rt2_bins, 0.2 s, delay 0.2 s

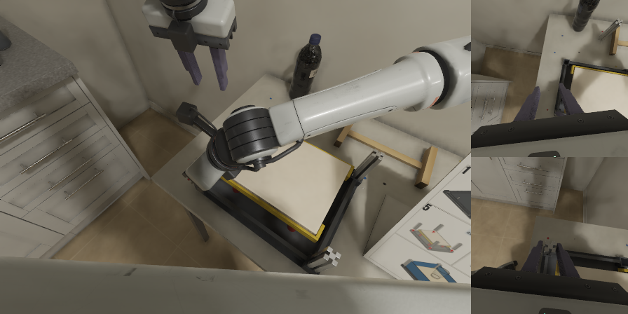R 389 105 902, 29 43 -85, 83 -56 0, 36. L 526 78 1049, 28 -8 -96, -26 -96 0, 50. Base. Head 3 56. Camera 141 4 1331, 56 3 -83, 5 -100 0

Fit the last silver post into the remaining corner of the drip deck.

0 128 128 130 128 128 128 154 127 130 128 128 128 130 156 128 128 128 128 128
